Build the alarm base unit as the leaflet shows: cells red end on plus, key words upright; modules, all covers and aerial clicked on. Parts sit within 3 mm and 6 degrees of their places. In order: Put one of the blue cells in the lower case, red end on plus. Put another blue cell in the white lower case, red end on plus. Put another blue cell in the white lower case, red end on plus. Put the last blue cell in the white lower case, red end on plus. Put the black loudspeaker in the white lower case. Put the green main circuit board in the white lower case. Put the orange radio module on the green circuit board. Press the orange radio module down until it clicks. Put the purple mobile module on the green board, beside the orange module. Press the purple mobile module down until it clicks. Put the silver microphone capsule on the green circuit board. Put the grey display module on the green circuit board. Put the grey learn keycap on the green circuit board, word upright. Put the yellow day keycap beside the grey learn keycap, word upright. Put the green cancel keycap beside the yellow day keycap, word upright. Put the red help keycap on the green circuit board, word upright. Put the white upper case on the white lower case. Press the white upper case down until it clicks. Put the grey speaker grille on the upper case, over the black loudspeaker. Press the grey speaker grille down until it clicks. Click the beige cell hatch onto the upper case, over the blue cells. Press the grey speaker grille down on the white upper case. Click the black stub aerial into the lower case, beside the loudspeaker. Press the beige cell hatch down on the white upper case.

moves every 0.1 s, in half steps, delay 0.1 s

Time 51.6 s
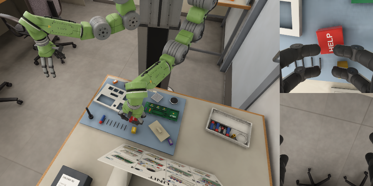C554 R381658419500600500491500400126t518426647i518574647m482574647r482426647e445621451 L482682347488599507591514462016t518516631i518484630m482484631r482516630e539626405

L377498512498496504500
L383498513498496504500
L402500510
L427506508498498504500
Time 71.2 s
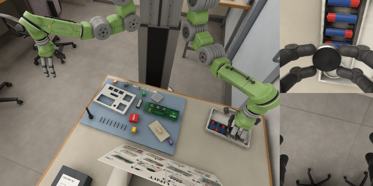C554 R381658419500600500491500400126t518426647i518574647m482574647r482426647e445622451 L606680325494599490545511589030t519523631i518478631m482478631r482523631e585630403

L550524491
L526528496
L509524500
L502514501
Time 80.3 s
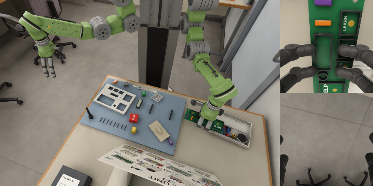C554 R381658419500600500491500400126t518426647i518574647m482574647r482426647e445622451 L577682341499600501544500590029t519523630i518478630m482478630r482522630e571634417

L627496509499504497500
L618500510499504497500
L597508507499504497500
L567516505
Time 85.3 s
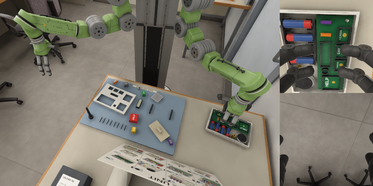C554 R372657422500600500491500400126t518426647i518574647m482574647r482426647e437622455 L600679347500600500549500587036t519526631i518474631m482474631r482525631e574632417

B495476500
hold
hold
hold
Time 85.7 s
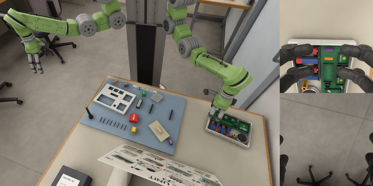C554 R361658427501600500491500400126t518426647i518574647m482574647r482426647e427622459 L590678351501600500549500587036t519526631i518474631m482474631r482525631e564632421

hold
hold
hold
hold
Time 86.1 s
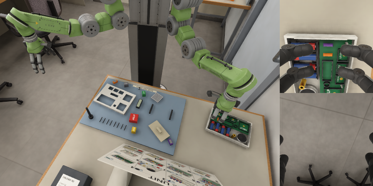C554 R364658426500600500491500400126t518426647i518574647m482574647r482426647e428622459 L592679350500600500549500587036t519526631i518474631m482474631r482525631e565632421

hold
hold
hold
L488500502t500499500i500501500m500501500r500499500
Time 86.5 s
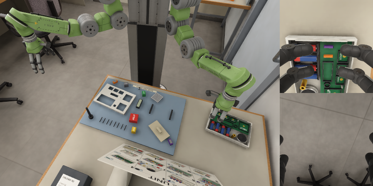C554 R363658426500600500491500400126t518426647i518574647m482574647r482426647e427622459 L592679350500600500549500587036t519526631i518474631m482474631r482525631e564632421

L468498504498502499500t500497499i500505498m500505498r500495498
L440498502497506497500t500499499i500502499m500502499r500498499
L416498503498508495500t499500500i500500501m500500501r500501500
L394500502498510495500t500501501i500498501m500498501r500502501
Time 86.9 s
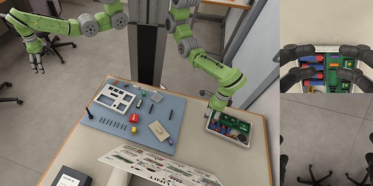C554 R363658426500600500491500400126t518426647i518574647m482574647r482426647e428622459 L582679351502600499551500586031t519524630i518477629m482477630r482523629e561633423

L381502503497510497500
L375500502497512497500
L375500502497512497500
L376500500496512498500e468502504
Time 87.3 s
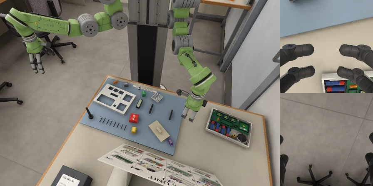C554 R363658426500600500491500400126t518426647i518574647m482574647r482426647e428622459 L556679351506600496558499581033t519525631i518475631m482475631r482524630e553633428

L376502500496510498500e467502496
L375500502497510497500e465500491
L376500505497512497500
L384500517496512498500
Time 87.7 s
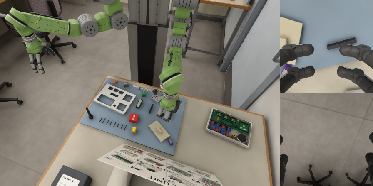C554 R363658426500600500491500400126t518426647i518574647m482574647r482426647e428622459 L529679351510599493564499576034t519525631i518475631m482475631r482524630e546633428

L390500533494512498500
L402500555494512498500
L411500575496512498500
L418500589496510498500
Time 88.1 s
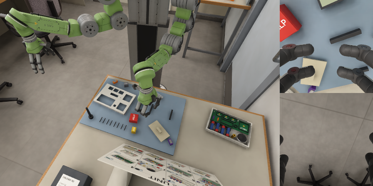C554 R363658426500600500491500400126t518426647i518574647m482574647r482426647e428622459 L506679360512599488571500570034t519525631i518475631m482475631r482524630e539633430

Re498498499 L421502597496510498500e493506541
Re500496500 L422502599497512497500e492516534
L423500597497512497500e488508528
L423500597497512497500e485496524
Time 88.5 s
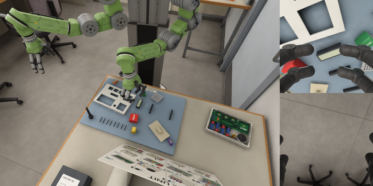C554 R363658426500600500491500400126t518426647i518574647m482574647r482426647e428621459 L488680380514598483577500564034t519525631i518475631m482475631r482524630e537634439

L422502599497512497500e479492519
L425502598496510498500
L427504593496510498500
L439506576498508499500
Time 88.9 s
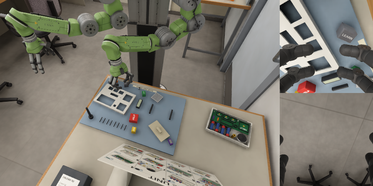C554 R363658426500600500491500400126t518426647i518574647m482574647r482426647e428621459 L471680401515596478582501558034t519525631i518475631m482475631r482524630e533633444

L455510559500506500500
L473510536500504500500
L488508519
hold
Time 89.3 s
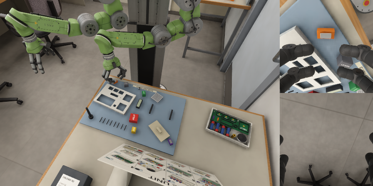C554 R363658426500600500491500400126t518426647i518574647m482574647r482426647e428621459 L462682412515596476584500554034t519525631i518475631m482475631r482524630e527632446

hold
hold
L502506501e500494500
L502514501
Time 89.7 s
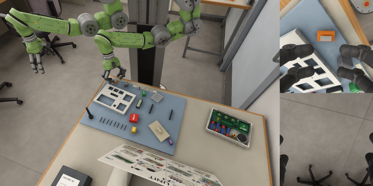C554 R363658426500600500491500400126t518426647i518574647m482574647r482426647e428621459 L462683412515596477584500554034t519525631i518475631m482475631r482524630e527632446

L502524501
L502530501t500498500i500502500m500502500r500498500
L502524501t500497499i500503499m500503499r500497499
L502514501t500498500i500502500m500502500r500499500
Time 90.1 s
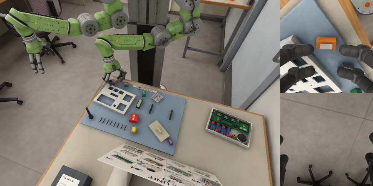C554 R363658426500600500491500400126t518426647i518574647m482574647r482426647e428621459 L462688412515596477584500554032t519524631i518476630m482476630r482523630e527633446

L502506501t500498499i500502499m500502499r500498499
Lt499500500i500500501m500500501r500500501
hold
Lt500499501i500502501m500502501r500498501
Lt500496500i500505500m500505500r500495500
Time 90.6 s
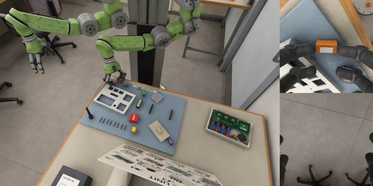C554 R363658426500600500491500400126t518426647i518574647m482574647r482426647e428621459 L462690412515596477584500554029t518522630i518477631m482477631r482522631e527634446

Lt500495500i500505500m500505500r500495500
Lt500496500i500505500m500505500r500495500
Lt500502500i500500499m500505500r500495500
Lm500505500r500495500
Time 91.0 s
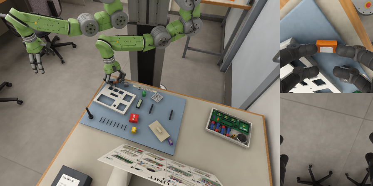C554 R363658426500600500491500400126t518426647i518574647m482574647r482426647e428621459 L461689412515596477584500554023t518519631i518480632m482482631r482517631e527634446

Lm500505500r500495500
Lm500505500r500495500
Lm500505500r500495500
Lm500505500r500495500
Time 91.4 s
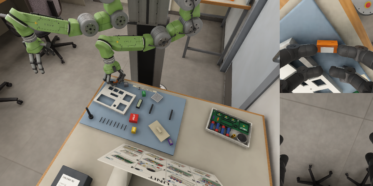C554 R363658426500600500491500400126t518426647i518574647m482574647r482426647e428621459 L462690412515596477584500554025t518521631i518480630m482488631r482511631e527634446

Lm500505500r500495500
Lt500496499i500502500m500502499r500498499
Lt500493498i500506498m500504497r500496497
Lt500493500i500501500m500503499r500497499
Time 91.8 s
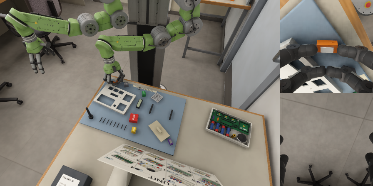C554 R363658426500600500491500400126t518426647i518574647m482574647r482426647e428621459 L462690412515596477584500554025t518521631i518480630m482493631r482507631e527634446

Lt500497500i500503499m500503499r500497499
Lt500496498i500507497m500506497r500494497
L502502501t500495497i500509496m500508496r500493496
Lt500494497i500511495m500509495r500491495
Lt500493497m500509495r500491495
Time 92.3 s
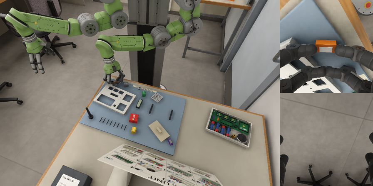C554 R363658426500600500491500400126t518426647i518574647m482574647r482426647e428621459 L461689412515596477584500554022t518518631i518480631m482494630r482506630e527634446

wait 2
L502494501
L504484502
L505468498t500494497i500510496m500508496r500492496
L511458490500498500500t500496498i500507498m500505498r500494498
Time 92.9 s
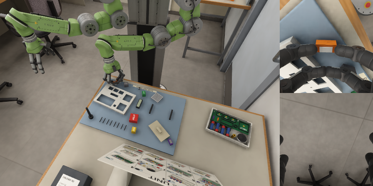C554 R363658426500600500491500400126t518426647i518574647m482574647r482426647e428621459 L462688412515596477584500554022t518518631i518480631m482494630r482506630e527633446

L526458474500496500500i500506498r500495498
L543466456500494500500e519498491
L561480435500492500500i500507497
L572490420500492500500i500508497m500506497r500494497
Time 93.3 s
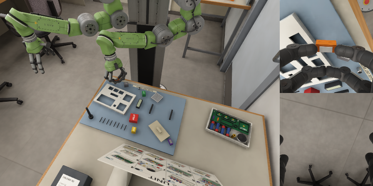C554 R363658426500600500491500400126t518426647i518574647m482574647r482426647e428621459 L467680406515596477583500556022t518518631i518480631m482494631r482506631e530631445

L579496412499490497500t501495497i500509496m500507496r500493496
Re500498500 L582500411499490497500t501494497m500508496e522522485
L582500411498490499500i500510495m500509495r500492495e518518484
L581498409498490499500t500493496i500511494m500509494r500491494
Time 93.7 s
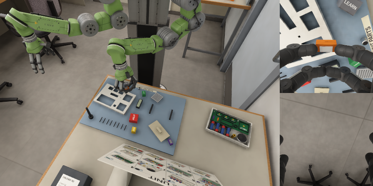C554 R363658426500600500491500400126t518426647i518574647m482574647r482426647e428621459 L483679388517596479579500562022t519518631i518480631m482494631r482506631e536634442

L581498409498490499500i500511495
L583500410498490499500
L582500411498490499500
L583498414498490499500
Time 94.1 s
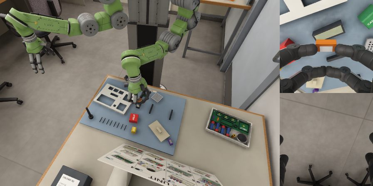C554 R363658426500600500491500400126t518426647i518574647m482574647r482426647e428621459 L501679368518596481574500568022t519518631i518480631m482494631r482506631e538635437

L590498423496490498500
L596498439496490498500
L606498461498490499500
L614498478498490499500
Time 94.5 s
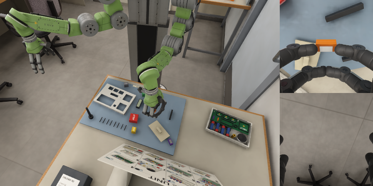C554 R363658426500600500491500400126t518426647i518574647m482574647r482426647e428621459 L520679351520596482568500573022t519518631i518480631m482494631r482506631e541636430

L620500489498490499500
L622500496498490499500
Re500498500 L623500499498490499500e528516506
L623498497499490497500
